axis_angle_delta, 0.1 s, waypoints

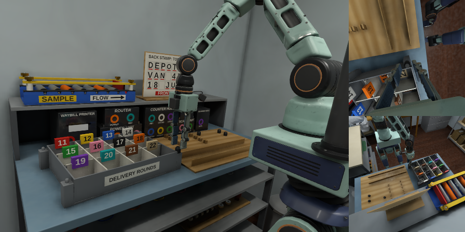R 389 164 892, 0 0 -100, -100 -7 0, 37. Base. Camera -208 680 1171, 76 -61 -23, -61 -79 9

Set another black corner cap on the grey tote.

position: 0.9 -2.4 2.2; rotation: -0.12 0.96 0.25 0.2
base: 0.0 0.0 0.0
